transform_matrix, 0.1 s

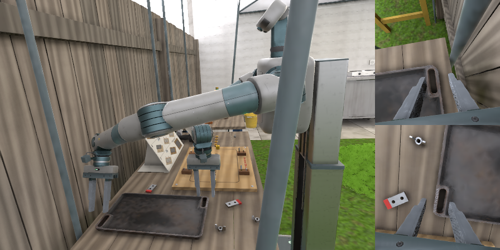R 364 194 844, 0 0 -100, 100 -2 0, 50. L 771 333 849, 1 41 -91, 100 -3 0, 50. Base. Camera 253 1014 1372, 19 -94 -27, -98 -18 -8
right matrix: 0.022 1.000 -0.003 0.364 1.000 -0.022 0.000 0.194 0.000 -0.003 -1.000 0.844; gripper: 0.050
left matrix: 0.021 1.000 0.014 0.771 0.914 -0.025 0.405 0.333 0.406 0.004 -0.914 0.849; gripper: 0.050
base: 0.000 0.000 0.000

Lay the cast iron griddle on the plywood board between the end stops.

right matrix: 0.022 1.000 -0.003 0.364 1.000 -0.022 0.000 0.193 0.000 -0.003 -1.000 0.841
left matrix: 0.022 1.000 0.014 0.771 0.914 -0.025 0.405 0.334 0.405 0.004 -0.914 0.846
